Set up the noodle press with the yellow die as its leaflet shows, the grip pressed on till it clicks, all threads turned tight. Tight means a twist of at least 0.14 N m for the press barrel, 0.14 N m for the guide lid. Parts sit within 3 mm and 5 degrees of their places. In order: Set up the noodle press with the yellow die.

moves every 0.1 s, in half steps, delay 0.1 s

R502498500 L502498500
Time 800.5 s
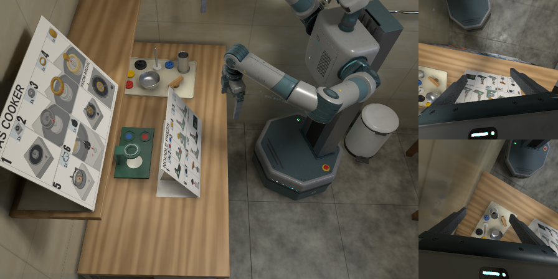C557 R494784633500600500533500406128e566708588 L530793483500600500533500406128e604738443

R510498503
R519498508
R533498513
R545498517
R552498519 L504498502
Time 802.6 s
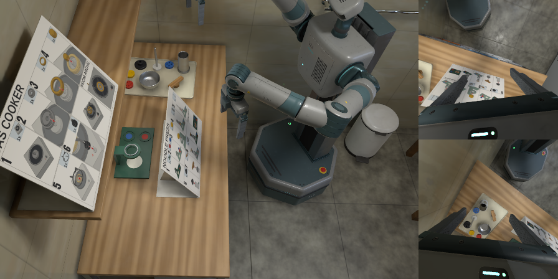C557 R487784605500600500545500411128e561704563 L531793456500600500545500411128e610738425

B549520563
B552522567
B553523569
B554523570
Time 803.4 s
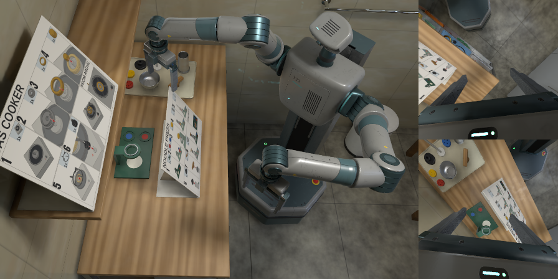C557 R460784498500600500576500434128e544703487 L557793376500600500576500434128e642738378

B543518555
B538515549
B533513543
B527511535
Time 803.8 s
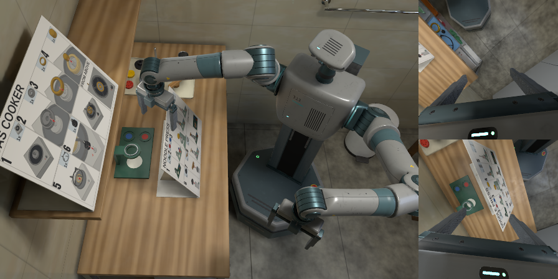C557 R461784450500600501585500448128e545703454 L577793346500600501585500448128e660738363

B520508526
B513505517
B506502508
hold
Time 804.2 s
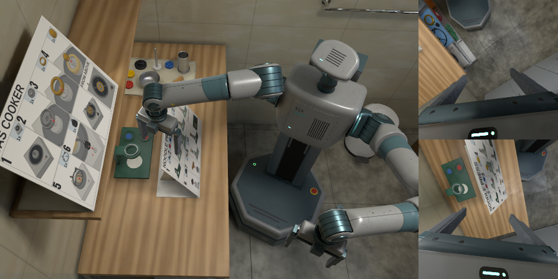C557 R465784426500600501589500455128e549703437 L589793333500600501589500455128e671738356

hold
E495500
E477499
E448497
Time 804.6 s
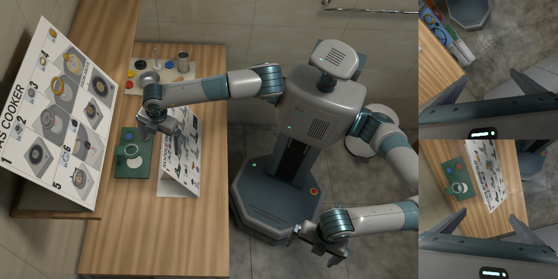C557 R465783427500600500590500456128e548703437 L589793333500600500590500456128e671738356

E415495
E384494
E363493
E353492
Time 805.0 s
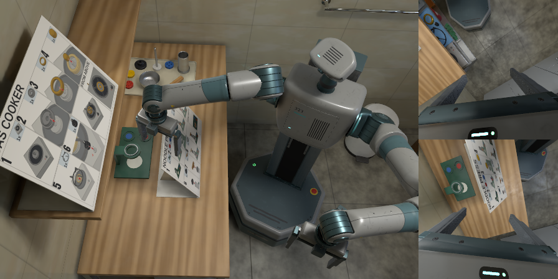C557 R465784426500600500590500456128e548703437 L589793333500600500590500456128e670738356

E356492
E371493
E396494
E431496
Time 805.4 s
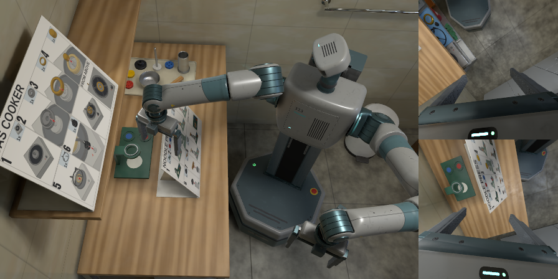C557 R465784426500600500590500456128e548703437 L589793333500600500590500456128e670738356

hold
hold
hold
hold
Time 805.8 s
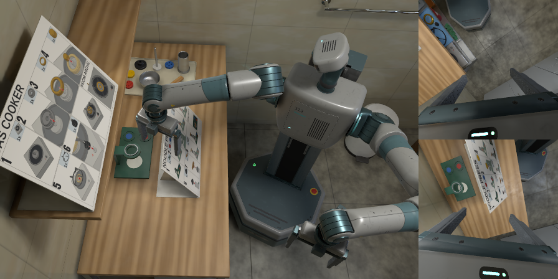C557 R465784426500600500590500456128e548703437 L589793333500600500590500456128e670738356

hold
hold
R502498508500500500460
R508494529500504500460
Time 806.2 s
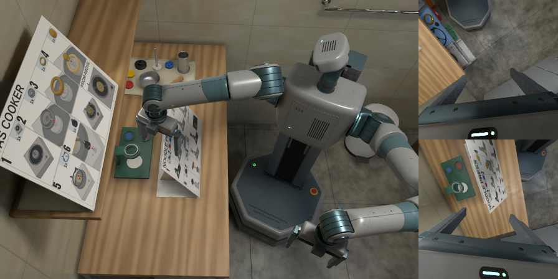C557 R465784426500600500590500456128e548703437 L589793333500600500590500456128e670738356

R513490559500508500460
R518486593500514500471e516476527
R522486621500516500500e515468537
R521488638500518500500e512466542
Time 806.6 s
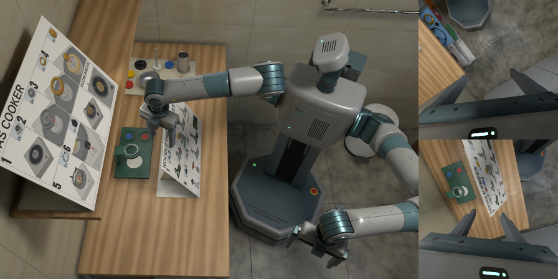C557 R466783433500600500588500452067e550701439 L589793333500600500590500456128e670738356

R518492645500520500500e504468543
R514498644502520499500e494472543
R510502645502520499500e486472546
R504508645502520499500e476474546
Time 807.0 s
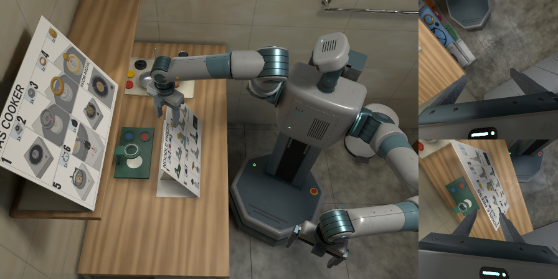C557 R469781456500600499582500443067e552695447 L589793333500600500590500456128e670738356

R500512646502520499500e466476547
R496516645502522499500e456480550
R492520646502522499500e448482552
R487526643502520499500e439486555
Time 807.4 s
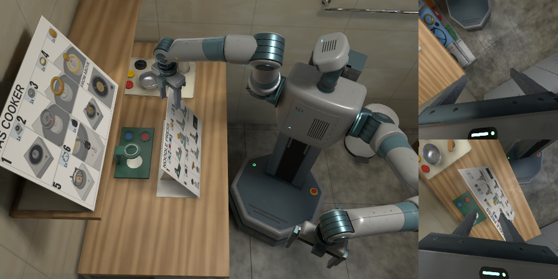C557 R470783479500600499575500434067e548690456 L589793333500600500590500456128e670738356

R482532642502520499500e430488560
R475538638502520499500e417502544
R471542637502520501500e405512538
R465548633502520501500e399518541
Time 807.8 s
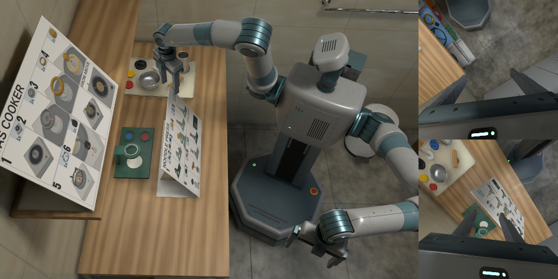C557 R467788502501600499567499426067e537687467 L589793333500600500590500456128e670738356

R462552629502520501500e398518556
R457556627502522499500e397522569
R452560624502522501500e397528575
R446566617502520501500e397536577
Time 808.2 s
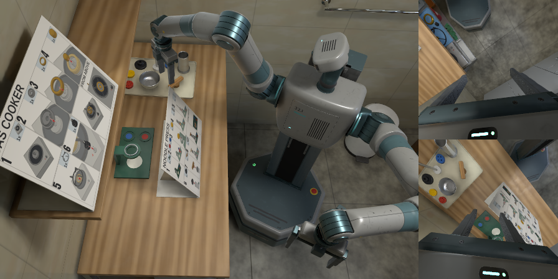C557 R462796523501600499558499418067e520690477 L589793333500600500590500456128e670738356

R442570610502520501500e397542577
R438574605502520501500
R435578600501520502500
R431582594501520502500
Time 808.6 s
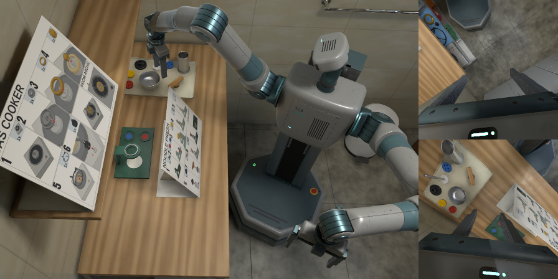C557 R452808541501600500548499412067e504696491 L589793333500600500590500456128e670738356

R428586589501520502500e406576572
R424588582502520501500e410582569
R420590577502522501500
R418592569501522502500
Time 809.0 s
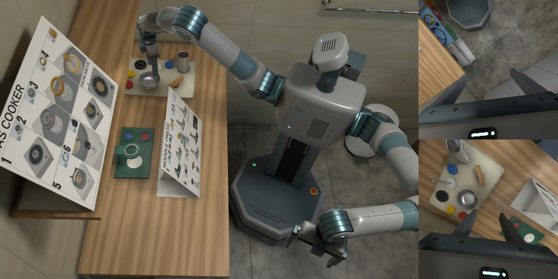C557 R441822557501600500538499407067e488708504 L589793333500600500590500456128e670738356

R416594563501520502500
R415598558501520504500
R413598552501520504500e435612556
R411600546501520504500e441618556
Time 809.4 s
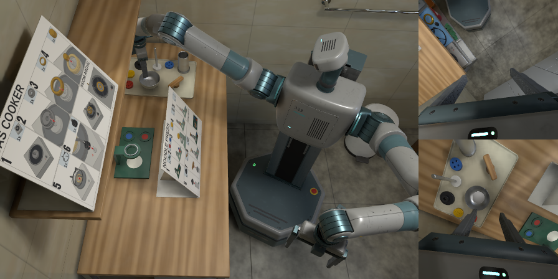C557 R427838568502600500526500404067e474725514 L589793333500600500590500456128e670738356

R409600538501520502500e448624557
R412596533501520502500
R418590526501518504500
R433574519499516504500
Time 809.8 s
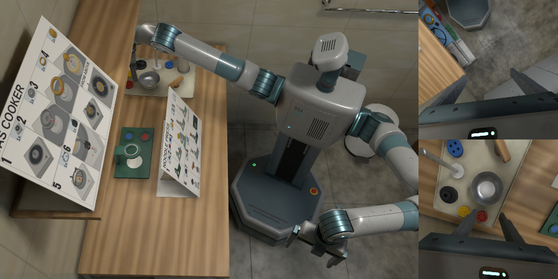C557 R413854575502600500515500401067e465744524 L589793333500600500590500456128e670738356

R449556510499512504500
R468532505
R484514502
hold
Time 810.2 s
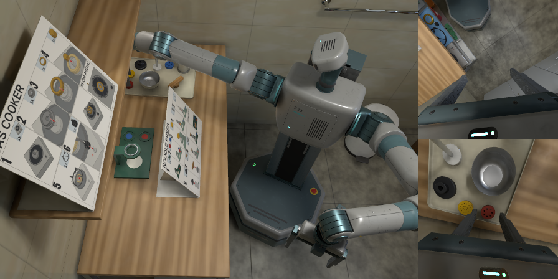C557 R404865577501600500508500400067e462759530 L589793333500600500590500456128e671738356

hold
hold
hold
hold
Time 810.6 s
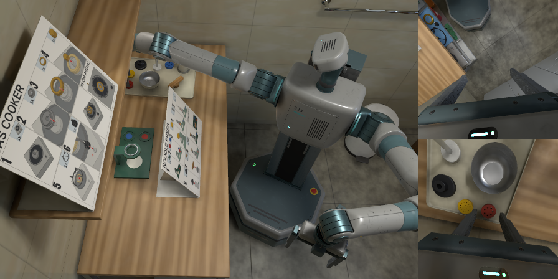C557 R402866578500600500508500400067e462760530 L589793333500600500590500456128e670738356

R504496499
hold
R503494497
hold
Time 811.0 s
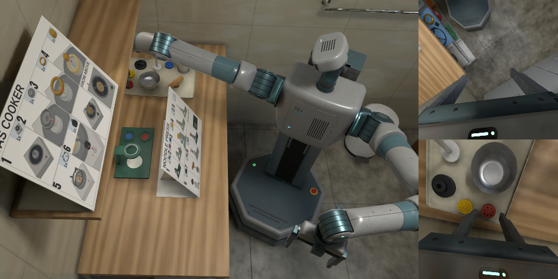C557 R402866577500600500508500400067e462759530 L589793333500600500590500456128e670738356

hold
hold
R504516501
R505532503
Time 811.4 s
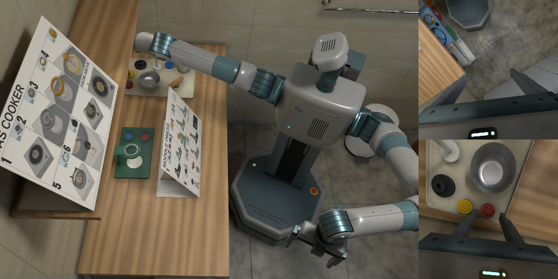C557 R402866577500600500508500400067e462759530 L589793333500600500590500456128e670738356

R505544503
R503542503
R502528499
hold
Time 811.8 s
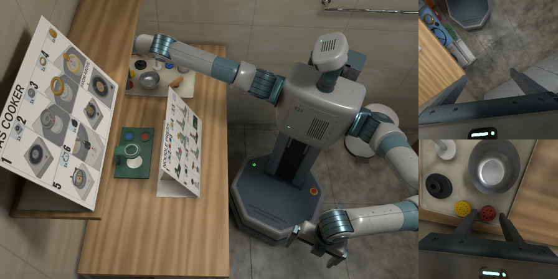C557 R403872577500600500508500400067e461763531 L589793333500600500590500456128e670738356

hold
R504498501500500500473
hold
hold
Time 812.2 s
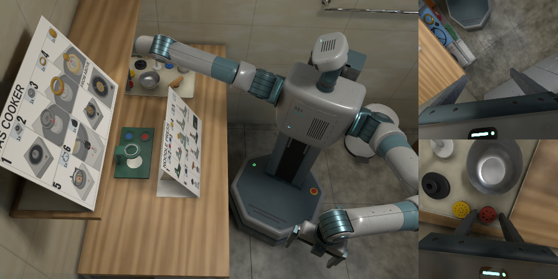C557 R403874577500600500508500400066e461764532 L589793333500600500590500456128e670738356

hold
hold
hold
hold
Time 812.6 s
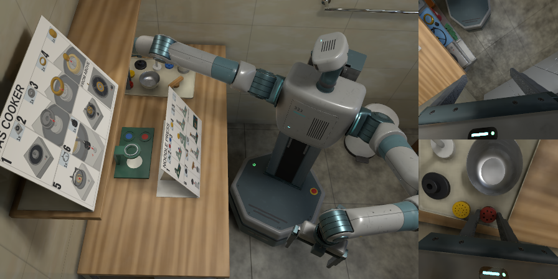C557 R403874577500600500508500400049e461764532 L589793333500600500590500456128e670738356

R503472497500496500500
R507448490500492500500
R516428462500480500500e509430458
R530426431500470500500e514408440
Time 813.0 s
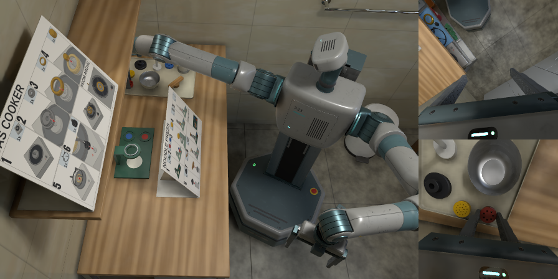C557 R403872577500600500509500400049e461762530 L589793333500600500590500456128e670738356

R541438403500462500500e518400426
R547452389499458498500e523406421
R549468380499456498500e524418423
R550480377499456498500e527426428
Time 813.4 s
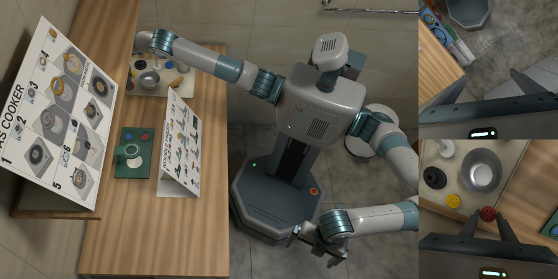C557 R408861563499600500528501404049e464746520 L589793333500600500590500456128e671738356

R552490375499456498500e526438430
R552496375499458498500e527444434
R552500375499458498500
R552504375500456500500
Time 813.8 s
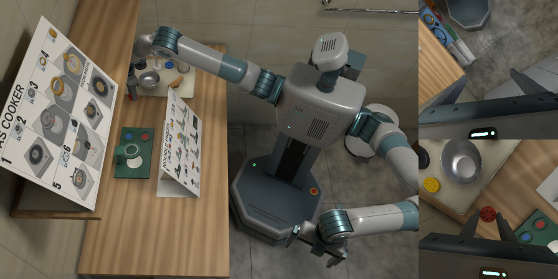C557 R415859543500600501551501414049e468734508 L589793333500600500590500455128e670738356

R550510376500456500500
R550514376498456501500
R550518376498458499500
R550520377499458498500
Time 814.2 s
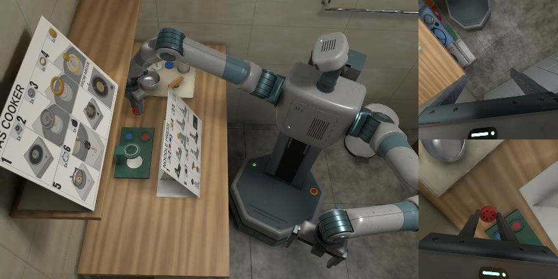C557 R423861522500600501570501429049e472727498 L589793333500600500590500456128e670738356

R546522385499460498500e514494446
R543520396500462500500
R534518415498470501500
R527514436498476501500
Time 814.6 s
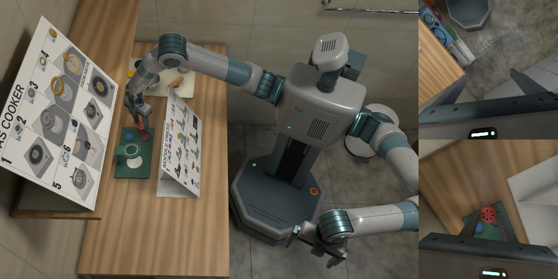C557 R430865503500600501585501447049e475726489 L589793333500600500590500456128e670738356

R518508462
hold
hold
hold
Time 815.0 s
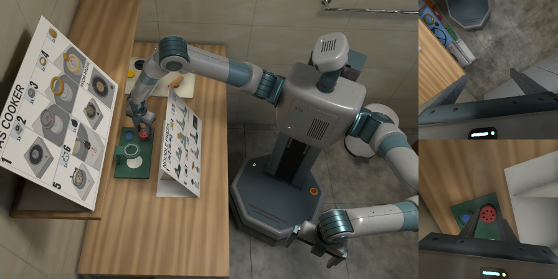C557 R433867494500600501590501456049e476726486 L589793333500600500590500456128e670738356

hold
hold
R502508499
R502518499498500501500
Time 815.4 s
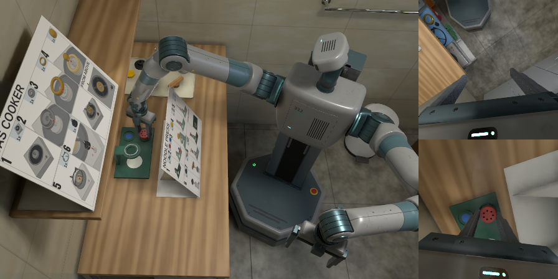C557 R433867494500600500590500456049e476726486 L589793333500600500590500456128e670738356

R502524499
R502520499
R501512502
hold
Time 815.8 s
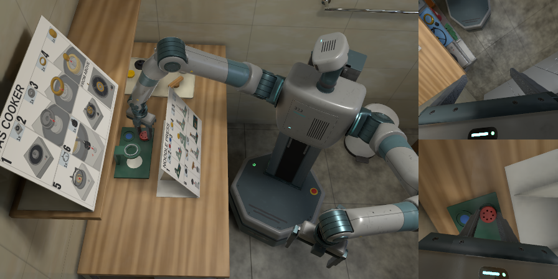C557 R433870494500600500590500456049e474728486 L589793333500600500590500456128e670738356

hold
hold
hold
hold
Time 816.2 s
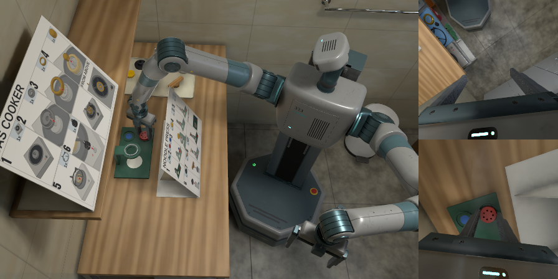C557 R433870494500600500590500456048e474728486 L589793333500600500590500456128e670738356

R502486499
R502470499
R502468499
R505476503
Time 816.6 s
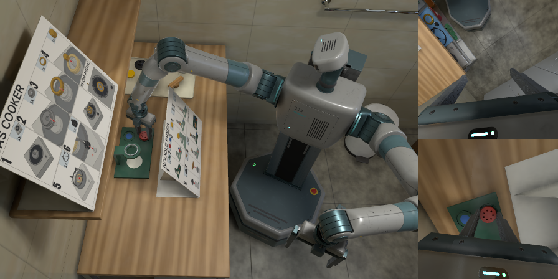C557 R433869494500600500590500456048e474727486 L589793333500600500590500456128e670738356

hold
hold
hold
R502508499
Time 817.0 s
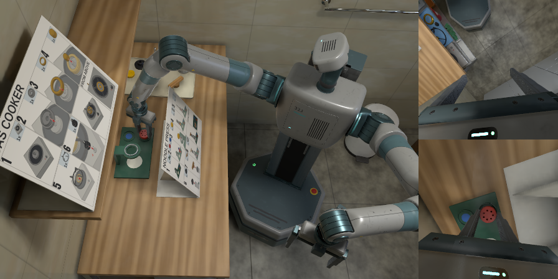C557 R433867494500600500590500456048e476725486 L589793333500600500590500456128e670738356

R502520499
R502524501
R502520501
R502512501
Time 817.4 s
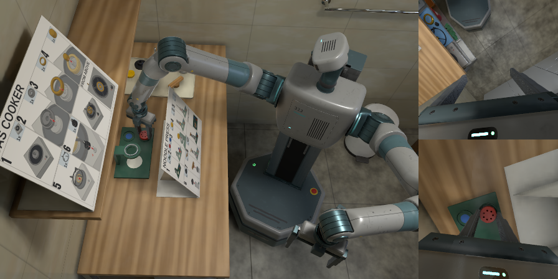C557 R433869494500600500590500456048e474727486 L589793333500600500590500456128e670738356

hold
hold
hold
hold
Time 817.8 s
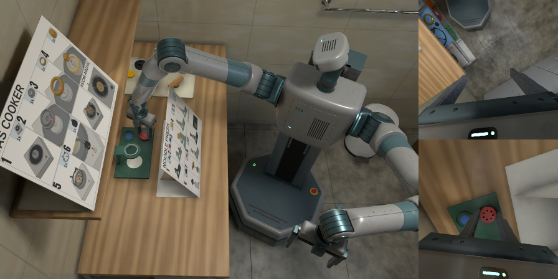C557 R433870494499600500590500456048e474728486 L589793333500600500590500456128e670738356

R502486501
R502470501
R502468501
hold
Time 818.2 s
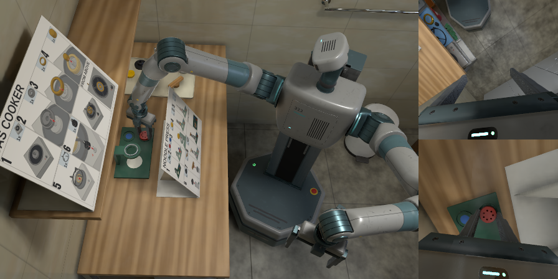C557 R433869494500600500590500456048e474727486 L589793333500600500590500456128e670738356

R504488501
hold
hold
hold
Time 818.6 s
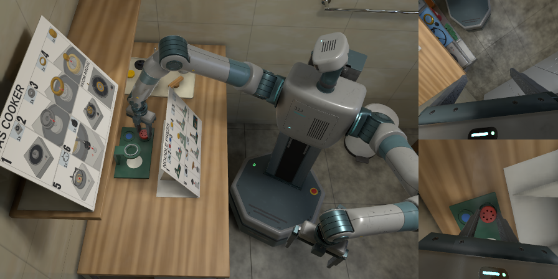C557 R433866494500600500590500456048e476725486 L589793333500600500590500456128e670738356

R502510501
R502520501
R502526501502500499500
R502522499
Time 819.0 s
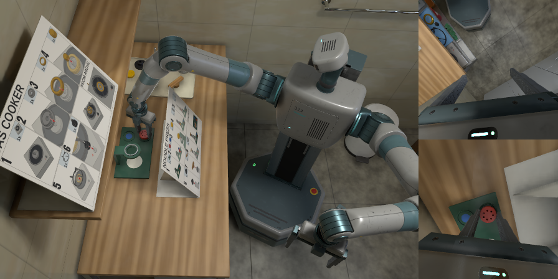C557 R433867494500600500590500456048e475727486 L589793333500600500590500456128e670738356

hold
hold
hold
hold
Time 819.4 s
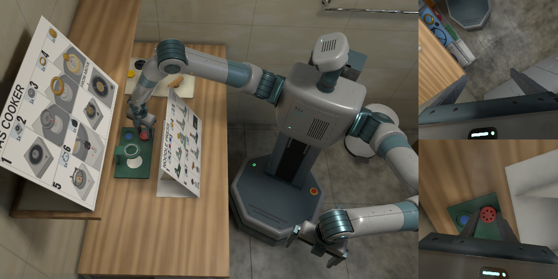C557 R433870494500600501590500456048e474729485 L589793333500600500590500455128e670738356

R501502502503500495500e498512484
R502498501509500493500e500518463
R502498501509500493500
hold
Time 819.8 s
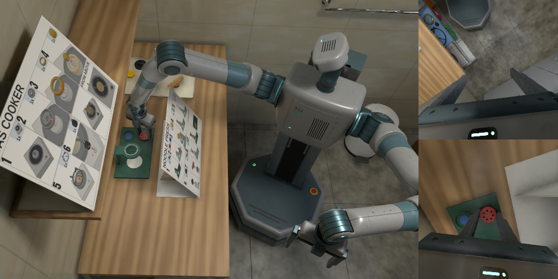C557 R433871494502600502590499456049e474730483 L589793333500600500590500456128e670738356

hold
hold
hold
hold
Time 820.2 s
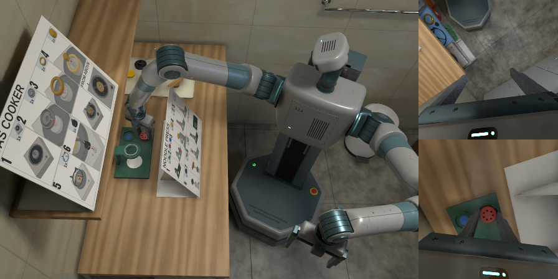C557 R433871494504600505590498456048e474731480 L589793333500600500590500456128e670738356

R502498501502500499514
hold
hold
hold
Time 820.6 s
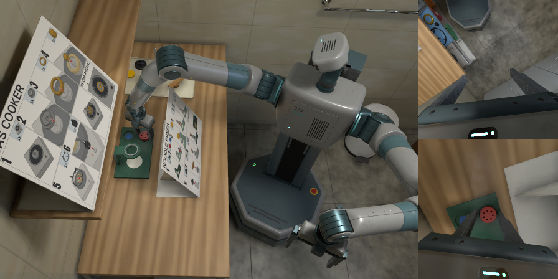C557 R433871494504600505590499456062e474731480 L589793333500600500590500456128e670738356

R502484501
R500458500
R500426508
R499400527498498501497
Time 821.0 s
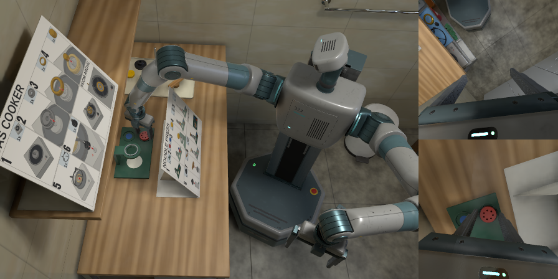C557 R433869494504600505590498456062e475730479 L589793333500600500590500456128e670738356

R503390555e540430532
R507394581e537432550
R510406601500500500500e532440562
R512418613
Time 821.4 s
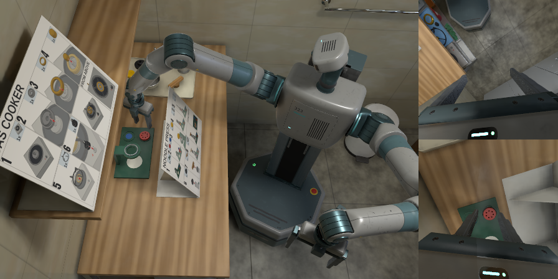C557 R433853501504600504590499457059e481718484 L589793333500600500590500456128e670738356

R512428621
R515434625500500500500
R516440629
R518444630e516478556
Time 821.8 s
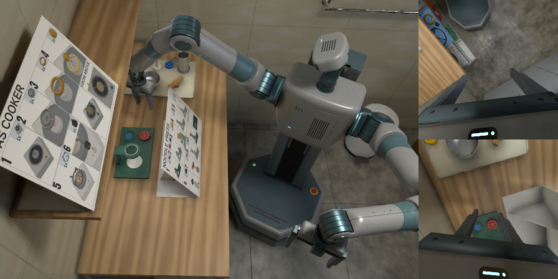C557 R435840520503600504590498457059e486710496 L589793333500600500590500456128e670738356

R521448631500502500500e507490533
R521450631e498502515
R521452631501500502500e489512505
R521456631501500502500e480520504
